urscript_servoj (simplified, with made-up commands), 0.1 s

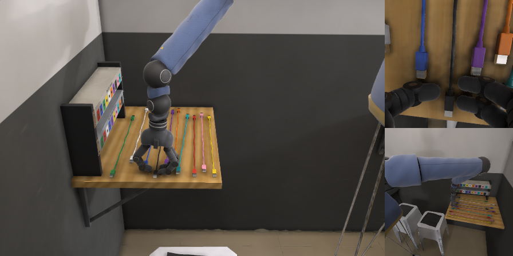R joints 84 50 -122 95 -49 -10 -47, 724 -398 853, 8 2 -100, -100 0 -8, 23, tips 0 -24 159, 15 21 159, -15 22 160. Torso joints 927. Base. Camera 593 594 1557, 0 -88 -47, -100 -1 1
servoj([1.4593, 0.8741, -2.1290, 1.6599, -0.8586, -0.1747, -0.8176])
rq_move(217)
set_thumb([0.000, -0.024, 0.159])
set_index([0.015, 0.021, 0.159])
set_middle([-0.015, 0.022, 0.160])
set_torso([0.927])
set_base([0.000, 0.000, 0.0000])

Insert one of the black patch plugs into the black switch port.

servoj([1.4584, 0.8742, -2.1290, 1.6600, -0.8566, -0.1763, -0.8177])
rq_move(226)
set_thumb([0.000, -0.018, 0.159])
set_index([0.015, 0.017, 0.160])
set_middle([-0.015, 0.018, 0.161])
